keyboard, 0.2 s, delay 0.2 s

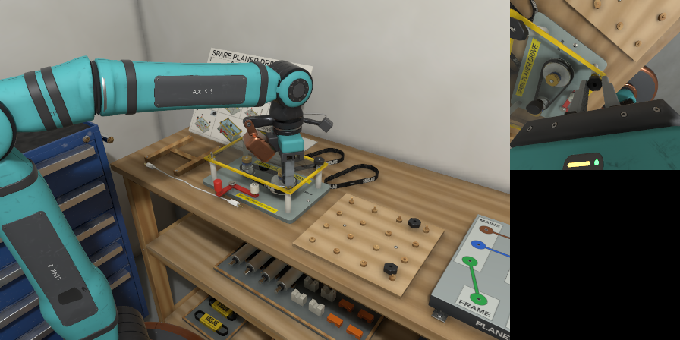R 53 499 798, 0 100 0, 15 0 -99, 25. Camera 612, -2 51 86, 100 5 0

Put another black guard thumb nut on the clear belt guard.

> f3 e12 x25
